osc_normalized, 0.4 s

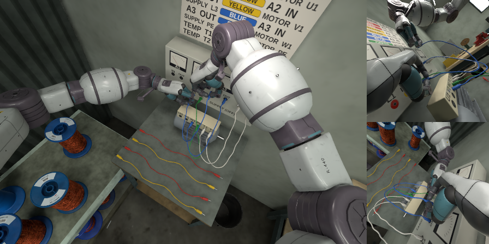R 795 -20 360, 14 -41 -90, 3 91 -41, 0, tips 24 44 133, 27 70 135, 9 55 83. L 825 64 223, 22 -75 -63, -3 64 -77, 0, tips 24 -44 133, 27 -70 135, 9 -55 79. Base. Camera 336 -116 879, 49 20 -85, 49 -87 8

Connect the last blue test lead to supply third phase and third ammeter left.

[0.000, 0.000, 0.000, 0.000, 0.000, 0.000, 1.00, 0.000, 0.000, 0.000, 0.000, 0.000, 0.000, 0.000, 0.000, 0.000, 0.073, 0.004, -0.012, -0.014, 0.000, 0.014, 1.00, 0.000, 0.000, 0.000, 0.000, 0.000, 0.000, 0.000, 0.000, 0.000, 0.000, 0.000, 0.000]
